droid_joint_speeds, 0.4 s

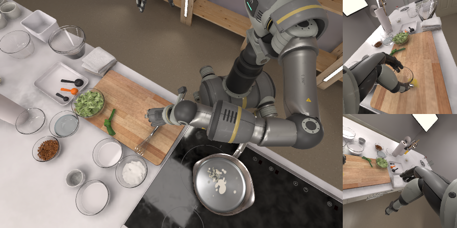R joints 130 17 -81 98 -98 97 -100, 539 42 370, 0 0 -100, 100 0 0, 81, tips 13 -10 103, 18 89 104, 3 90 105, -11 90 102, -24 88 86. L joints 99 74 -92 103 92 -47 24, 593 302 115, -9 -30 -95, -98 18 3, 40, tips 12 -11 104, 20 -64 106, 5 -62 105, -9 -36 47, -18 -35 42. Torso joints 240. Camera 601 595 788, -8 -39 -92, -98 20 0

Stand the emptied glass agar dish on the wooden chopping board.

[0.00, 0.00, 0.00, 0.00, 0.00, 0.00, 0.00, 0.00, 0.000, 0.000, 0.000, 0.000, 0.000, 0.000, 0.000, 0.000, 0.000, 0.000, 0.000, 0.000, 0.000, 0.000, 0.000, -0.35, -0.37, 0.16, -0.53, 0.99, 0.20, -0.74, 0.69, 0.000, 0.000, 0.000, 0.000, 0.000, 0.000, 0.000, 0.000, 0.000, 0.000, 0.000, 0.000, 0.000, 0.000, 0.000, 0.000]
